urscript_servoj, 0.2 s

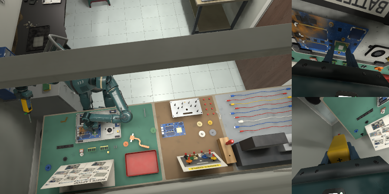R joints 116 76 -67 139 97 -105 70, 336 -289 350, 58 -8 -81, 14 99 0, 42. L joints 70 40 -92 125 -131 91 -78, 396 136 34, 34 10 -94, -27 96 0, 35. Torso joints 382. Base. Camera 650 662 1529, -39 -10 -92, -16 99 -3
servoj([2.0285, 1.3324, -1.1700, 2.4302, 1.6961, -1.8308, 1.2143]) # right
rq_move(158) # right
servoj([1.2225, 0.6983, -1.5981, 2.1795, -2.2825, 1.5936, -1.3674]) # left
rq_move(173) # left
set_torso([0.382])
set_base([0.000, 0.000, 0.0000])

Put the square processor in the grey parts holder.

servoj([2.0311, 1.3309, -1.1679, 2.4306, 1.6983, -1.8330, 1.2162]) # right
rq_move(181) # right
servoj([1.2263, 0.7021, -1.5950, 2.1867, -2.2772, 1.5980, -1.3668]) # left
rq_move(185) # left
set_base([0.000, 0.000, 0.0001])
